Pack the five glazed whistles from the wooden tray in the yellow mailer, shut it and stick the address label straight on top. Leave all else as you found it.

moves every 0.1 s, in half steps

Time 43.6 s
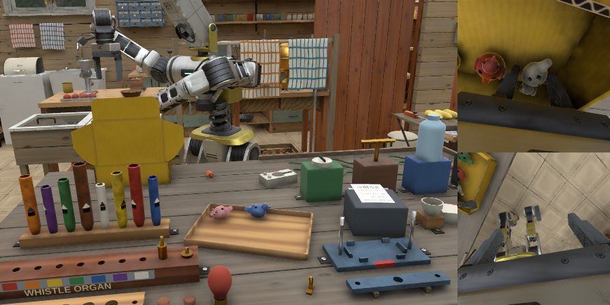C518 R385543616500600500419500559110e363500684 L433616549510594468599494512047e488532543

hold
L500480500
L500458500
L500428500
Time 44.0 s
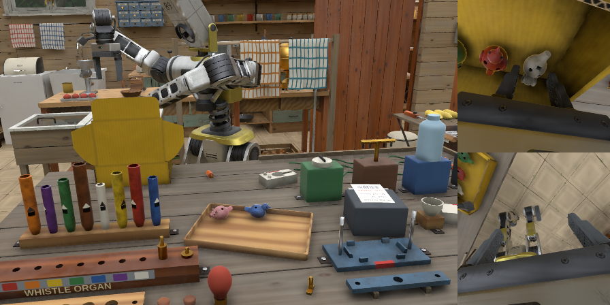C518 R385543616500600500419500559110e363500684 L433609549510594468599494512047e489530543

L502406501
L508398502
L517408506500502500500
L540432513502506501500
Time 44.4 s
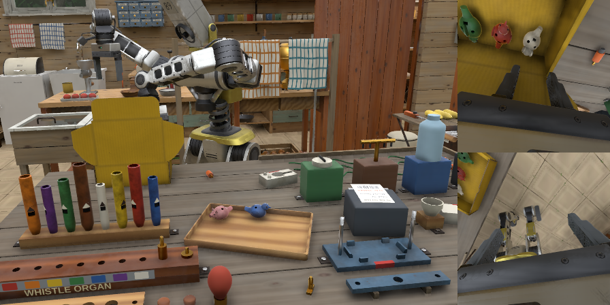C518 R385543616500600500419500559110e363500684 L436589550509594468599495511047e495519544

L565460518504510502500e571470494
L587484522505512504500
L599498525505514504500
L598504518505514504500
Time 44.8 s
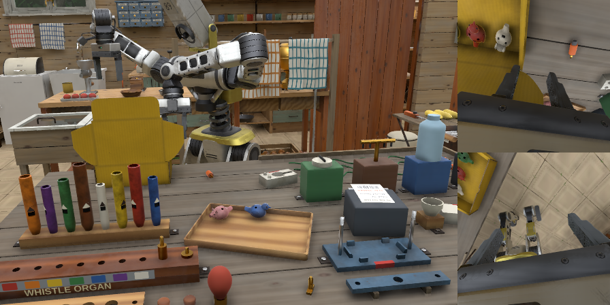C518 R385543616500600500419500559110e363500684 L452586554503595470600497502047e514516542

L593504505505514503500
L586506483504516502500
L577506464502516501500
L564506440500516500500
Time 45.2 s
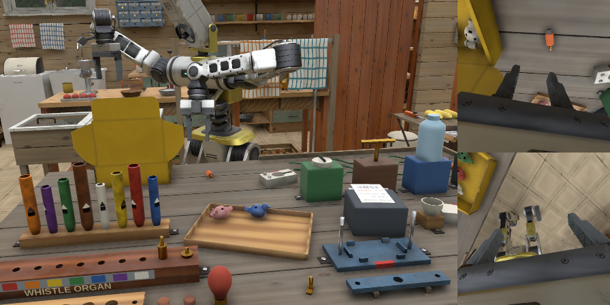C518 R385543616500600500419500559110e363500684 L471587551498596473600500491047e540522544

L553506421499518502500
L543508405497518501500e576534532
L536508397498518499500e552524525
L530506392496518498500e530516517
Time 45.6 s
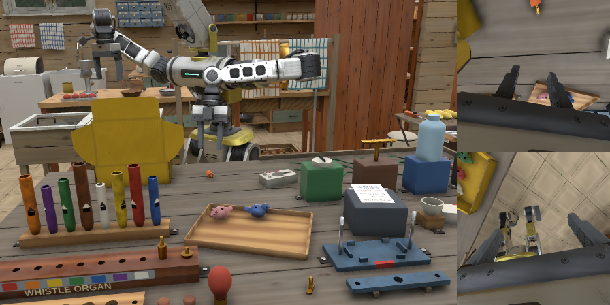C518 R385543616500600500419500559110e364500684 L481588529492596473597501476047e556530551

L525508392496518500503
L520506390495518502500
L516506388495518502500
L513506389495520502500
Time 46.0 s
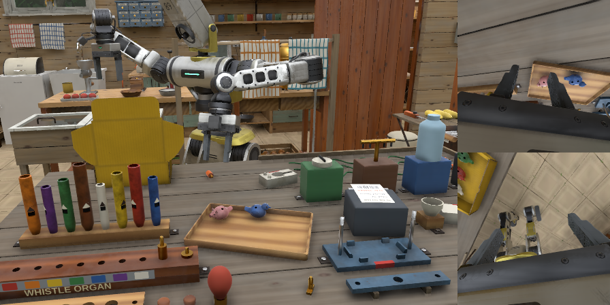C518 R385543616500600500419500559110e364500684 L485590508488595471594501465050e558532552

L511506390495520502503
L511506390495518502500
L510508392495518502500
L508520404495516502500
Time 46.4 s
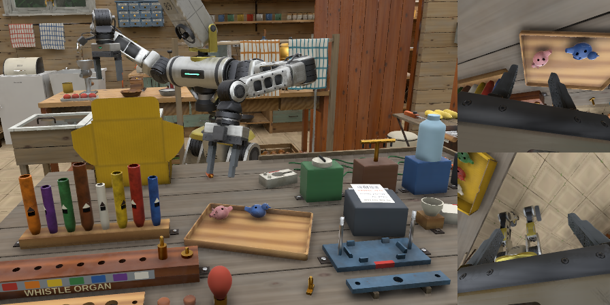C518 R385543616500600500419500559110e364500684 L489591484483594470588501452053e552532548

L505530420496514500500
L500538453
L496538485e484506492
L496526500e493500497
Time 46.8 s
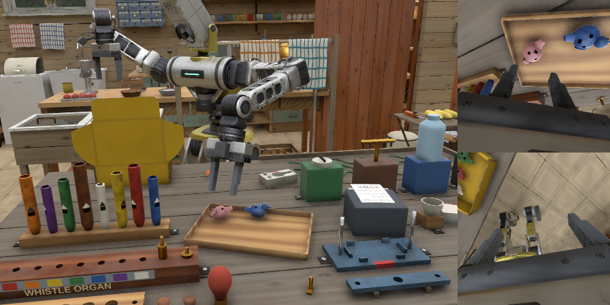C518 R385543616500600500419500559110e364500684 L490600473482594470585500447053e545534544

L497508501499500502500
hold
hold
L496512500
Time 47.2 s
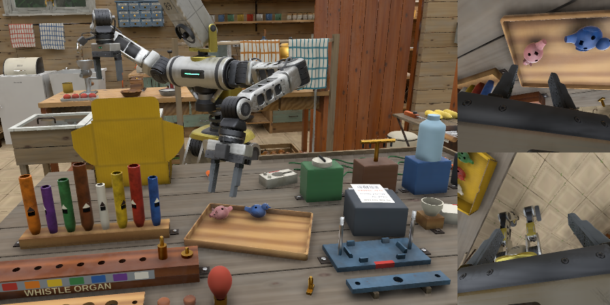C518 R385543616500600500419500559110e363500684 L489600474481593470585500447053e545534544

L493526501500502500500
L493546501
L495558502
L497554501
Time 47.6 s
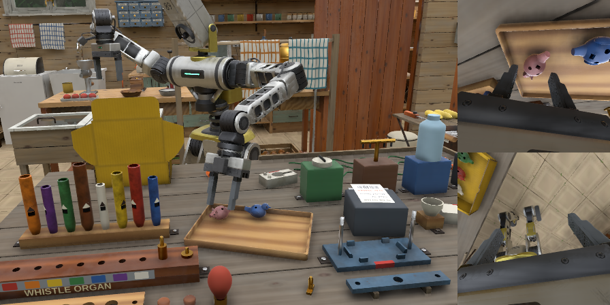C518 R385543616500600500419500559110e363500684 L488610474481593470584500446053e543537543

L498540499
L498524499
L500514500
hold
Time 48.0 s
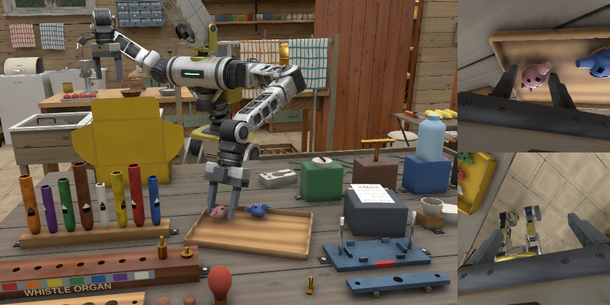C518 R385543616500600500419500559110e363500684 L488615474480593470584500446053e542539543

L500502500
L500500500500500500495
hold
L500500500500500500495
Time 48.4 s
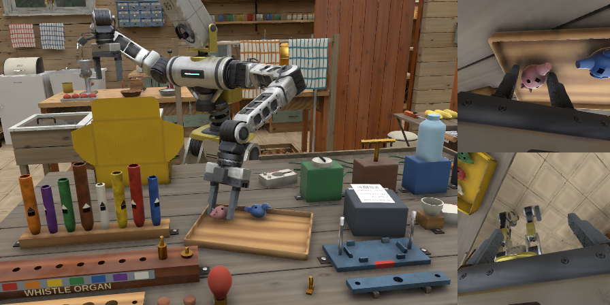C518 R385543616500600500419500559110e363500684 L488615474480593470584500446044e542540543

hold
L500500500500500500495
hold
L500500500500500500495
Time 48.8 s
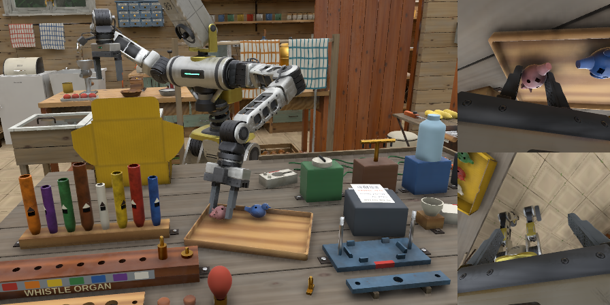C518 R385543616500600500419500559110e363500684 L488615474480593470584500446036e542540543

hold
L500500500500500500495
hold
hold
L500500500500500500505
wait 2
L500482500
L500460500
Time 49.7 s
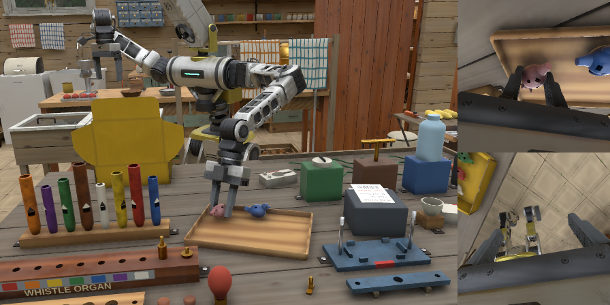C518 R385543616500600500419500559110e363500684 L488613474480593470584500446035e542539543

L499428502
L500408504
L499408515501498498500
L498422532501496498500e524466516
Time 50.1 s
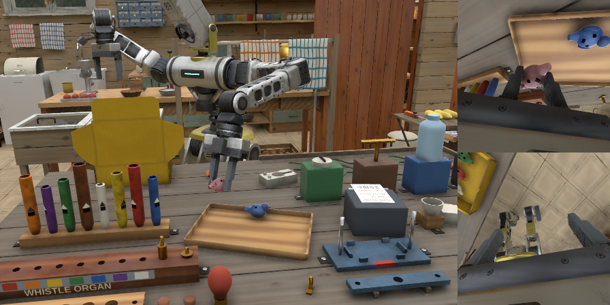C518 R385543616500600500419500559110e363500684 L488595476481593470585500447035e546534545

L494444555503492499500e531474519
L493464574503490499500
L491484593503488499500
L489496606505486498500
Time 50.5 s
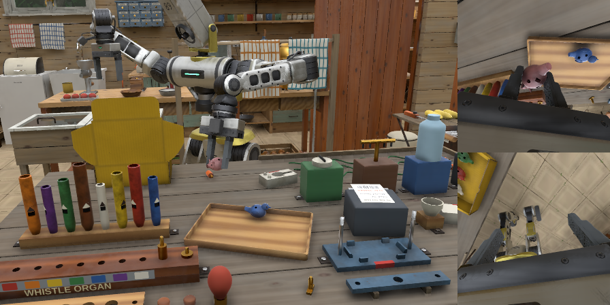C518 R385543616500600500419500559110e364500684 L486588490484594469588500453035e554531549

L487502609505484498500
L487502609505484498500
L487502611504486500500
L485502610504486500500
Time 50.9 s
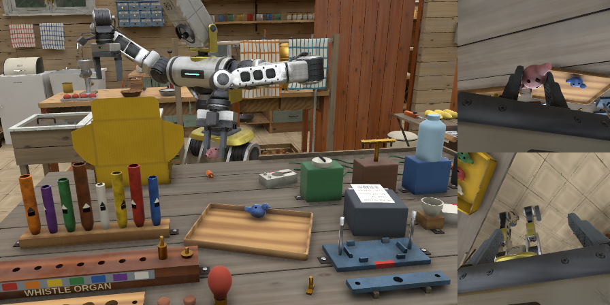C518 R385543616500600500419500559110e364500684 L484588514488595470593500463035e559532552

L481500609505486498500
L477498609505484498500e477478489
L472498609503484499500
L469498607503486499500
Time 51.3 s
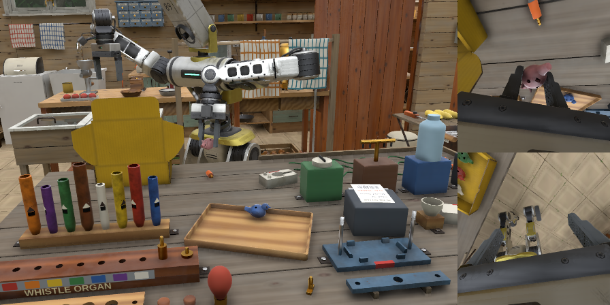C518 R385543616500600500419500559110e364501684 L479588538492595471597500474035e555528551

L466496603504486500500
L461496599504484500500
L451496588504484500500e396452472
L441498572504486500500e386454479
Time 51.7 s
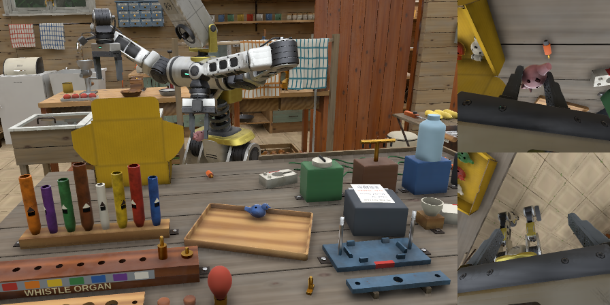C518 R385543616500600500419500559110e364500684 L469587560496596472599500486035e537520544

L431500551502488501500
L421502535502488501500
L408502516502488501500
L400504501502488501500
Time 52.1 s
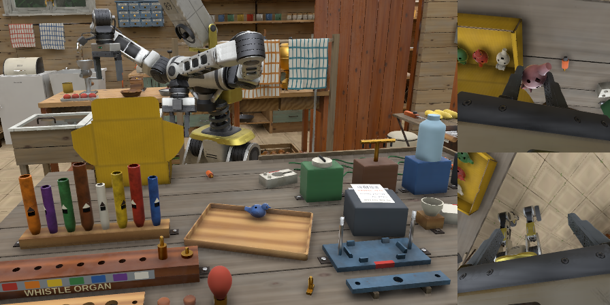C518 R385543616500600500419500559110e364500684 L454587566499596473600500494035e512515543

L394504489502488501500
L392504484502490501500e409504518
L391506483499490502500
L391506483499490502500
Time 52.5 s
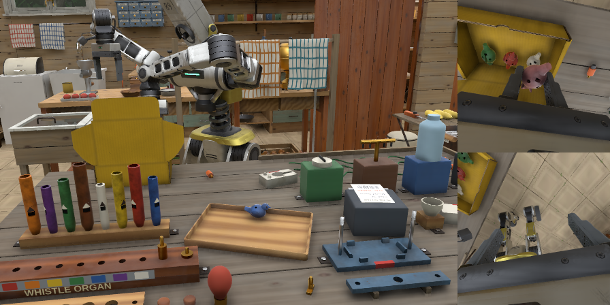C518 R385543616500600500419500559110e364500684 L431588564501596474600499503035e492516546

L393506482499490502500
L400506481499492502500
L427510485499494502500
L460514492
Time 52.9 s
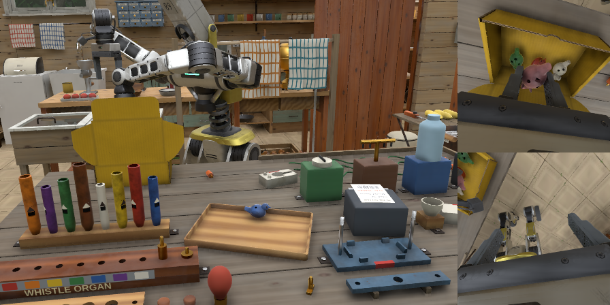C518 R385543616500600500419500559110e364500684 L410590561503597474600500510035e476521552

L483510494
L495504496500500500500
hold
hold
hold
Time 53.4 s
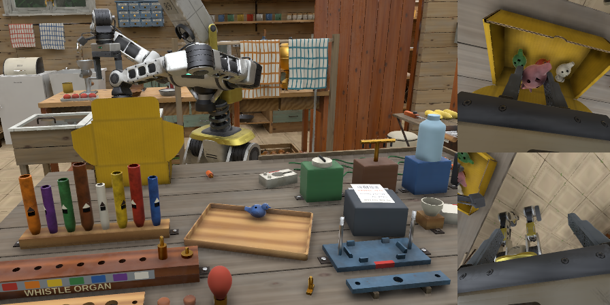C518 R385543616500600500419500559110e364500684 L408591560503597474600500510035e474522553

hold
L500512500
L500528500
L501550498
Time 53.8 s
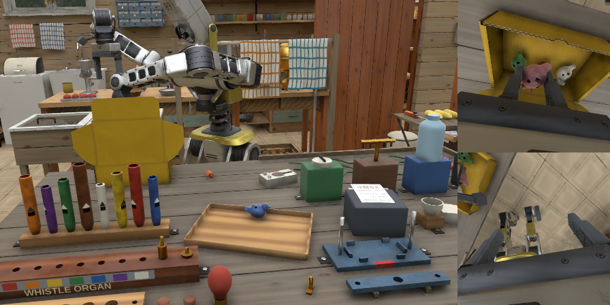C518 R385543616500600500419500559110e364500684 L409594560503597474600500510035e474524553

L501570498
L501580498
L500578500
L500558500
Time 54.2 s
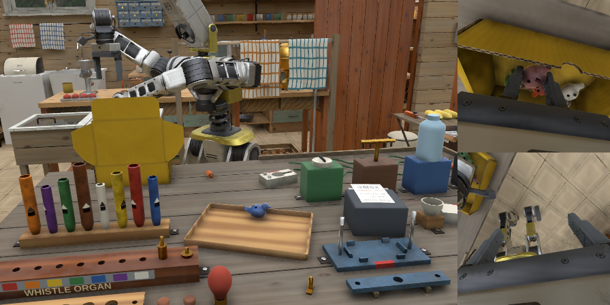C518 R385543616500600500419500559110e364500684 L409610560503597474600500510035e471532553

L500534500
L500518500
L500510500500498500512
L500506500
